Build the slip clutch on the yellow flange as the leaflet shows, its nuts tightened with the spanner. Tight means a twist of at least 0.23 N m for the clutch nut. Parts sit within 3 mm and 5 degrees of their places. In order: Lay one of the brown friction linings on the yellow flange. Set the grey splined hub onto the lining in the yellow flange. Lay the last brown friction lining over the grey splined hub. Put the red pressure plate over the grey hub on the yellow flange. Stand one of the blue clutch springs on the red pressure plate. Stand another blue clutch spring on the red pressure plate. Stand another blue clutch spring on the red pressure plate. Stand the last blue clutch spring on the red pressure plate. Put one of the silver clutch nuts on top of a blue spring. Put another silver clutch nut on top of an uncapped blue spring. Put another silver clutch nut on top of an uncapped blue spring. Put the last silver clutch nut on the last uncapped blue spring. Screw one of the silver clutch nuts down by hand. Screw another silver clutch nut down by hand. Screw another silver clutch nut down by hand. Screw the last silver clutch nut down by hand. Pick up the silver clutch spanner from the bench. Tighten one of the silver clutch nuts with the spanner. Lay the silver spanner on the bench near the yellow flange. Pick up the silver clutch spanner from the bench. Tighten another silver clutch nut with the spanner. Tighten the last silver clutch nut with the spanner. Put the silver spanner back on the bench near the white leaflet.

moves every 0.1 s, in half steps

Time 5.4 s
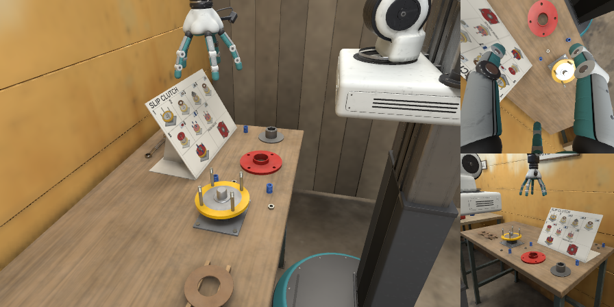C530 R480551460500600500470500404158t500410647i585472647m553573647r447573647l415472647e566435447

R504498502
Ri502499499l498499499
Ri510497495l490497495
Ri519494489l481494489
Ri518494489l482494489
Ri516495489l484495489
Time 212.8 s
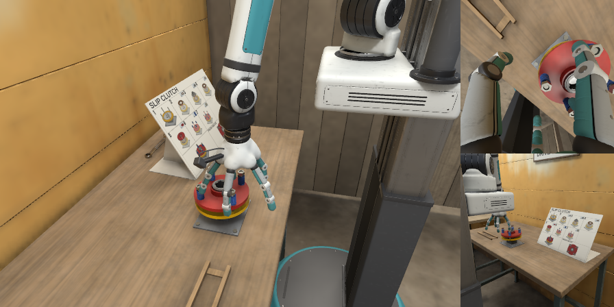C530 R501613400500600500538500592142t500419649i588472646m546563649r455563649l410471645e532456420

hold
hold
hold
R502498501500486500500t500507500i497501500m498497500r502497500l505501501
R502496501500468500500t500510500i494502500m496494500r504494500l508502501
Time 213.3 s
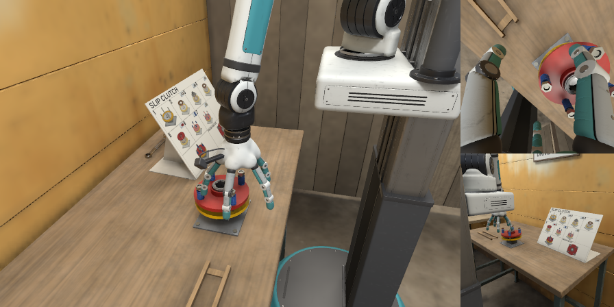C530 R500613400500600500531500595158t500414647i584473647m551571647r449570647l416473647e532456420

R501496503500450500500t500511500i491503500m494492500r506492500l510503501
R499496502500434500500t500509500i490503500m494491500r506491500l510504500
R499494502500418500500t500507500i490503500m494491500r506491500l510503500
R499494502500408500500t500505499i490503499m494491499r506491499l509503499
R499494502499402502500t500504500i490504500m494491500r506491500l510503500
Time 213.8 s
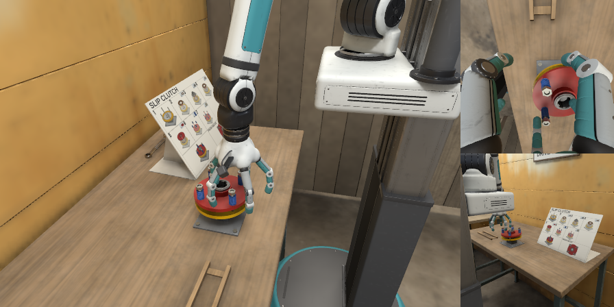C530 R500612400500600500460500592127t500427647i568478647m542557647r458557647l432478647e533456420

R498494504499398502500t500505500i489504500m493491500r507491500l510503500
R500496504500396500500t500507500i489504500m493491500r507491500l511504500
R501496503500396500500t500508500i489503500m493491500r507491500l510504500
R499496502500396500500t500508500i489503500m493491500r507491500l510504500
R499494502500396500500t500508500i489503500m493490500r507491500l511503500
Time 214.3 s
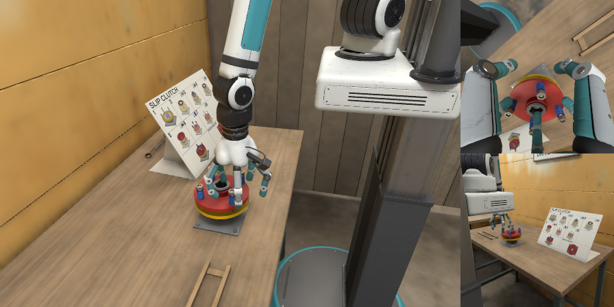C530 R499612400500600500402500518099t500437647i553483647m532545647r468544647l446483647e533455421

R499494502500396500500t500508500i489504500m493490500r507490500l511503500
R499496502500396500500t500509500i489504500m493490500r507490500l512503500
R501496503500396500500t500509500i489504500m493490500r507490500l511504500
R501496503500396500500t500510500i488504500m493490500r507490500l512504500
R498496504500396500500t500511500i488504500m493490500r507490500l512504500
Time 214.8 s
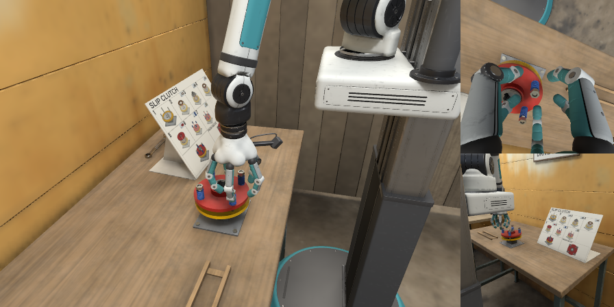C530 R498611400500600500431500428067t500451647i537488647m522530647r478530647l463488647e533455422

R498496504500396500500t500511500i488504500m493490500r507490500l512504500
R501496503500396500500t500511500i489504500m493490500r507490500l512504500
R501494503500396500500t500511500i493502500m496495500r504495500l506502500
R499494502500396500500t500511500i494502500m496495500r504495500l506502500
R498496504500396500500t500512500i496501500l504501500
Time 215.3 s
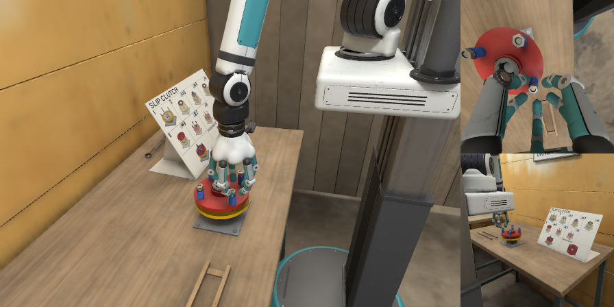C530 R497610401500600500521500402038t500468647i524492647m515520647r486520647l475492647e533454422

R498496504500396500500t500507499i498501499m499498499r501498499l503501499
R498496504499396502500t500508496i487504494m493490494r507490494l513504494
R499496502499396502500t500502500i499500500m500500499r500500499l501500500
R501496503500396500500t500500501i499500500m499500500r501500500l501500500
R498496504500396500500t500506498i494502497m496494497r504494497l507502496
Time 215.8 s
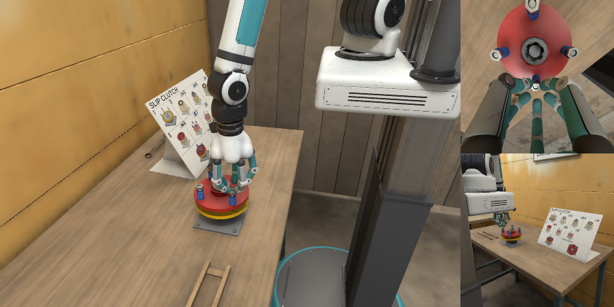C530 R497609401500600500593500464028t500475646i519494646m512517645r488516645l481493646e533454423

R498496504500398500500t500515493i482506489m488484490r511484490l519506489
R498498504500406500500t500500501i503499502m502503502r498503502l496499502
R498500504500420500500t500496503l490497505
R501504503500454500500i512497506
R504508502499484502500
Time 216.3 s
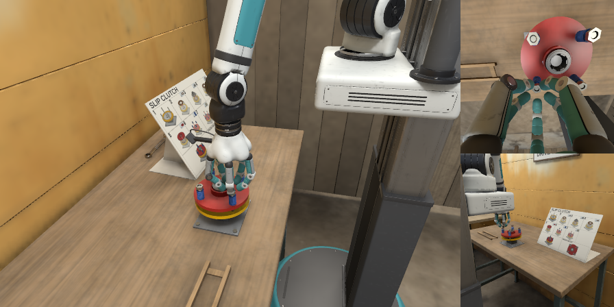C530 R496610401500600500596500529027t500478646i520493646m513517646r488517646l479493646e533455423

R504512502
R502512501r499501500
R502510501
R502508501
R502506501
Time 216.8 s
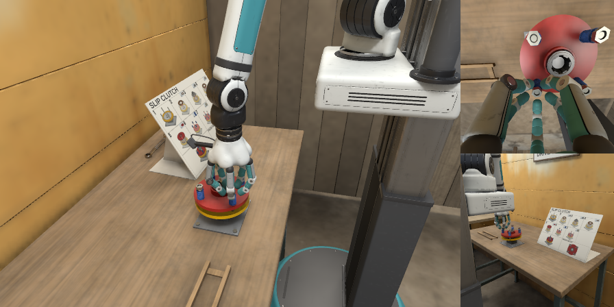C530 R496613401500600500596500530030t500477646i522493647m513518647r487519647l478493647e531457422

R502504501
hold
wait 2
Rt500503500i497501500m498497500r502497500l503501500
Rt500505500i495502500m497496500r503496500l505502500
Rm497495500r503496500
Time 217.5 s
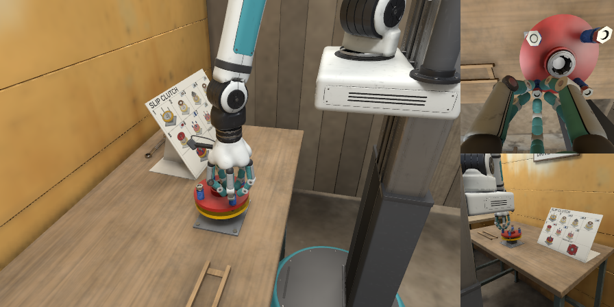C530 R496614401500600500596500529023t500481647i519494647m512516647r488516647l481494647e530457422

Rt500505500i495502500m497495500r503496500l505502500
Rt500505500i495502500m497495500r503496500l505502500
Rt500505500i495502500m496495500r503496500l505502500
Rt500500499i494502500m496495500r503495500l501500500
R504500502t500502499i498501499m498498498r501498499l503501498
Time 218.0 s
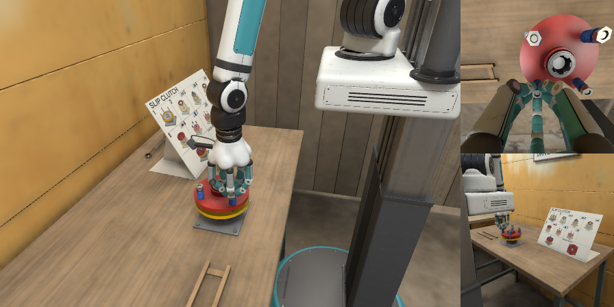C530 R496614401500600500596500529015t500484647i514496648m509512649r491513648l484495648e530457422

Rt500504498i495501497m496495496r503495497l507502497
Rm497496496
R502500501500524500500r503496497l506502497
R502498501500564500500
R502498501500594500500
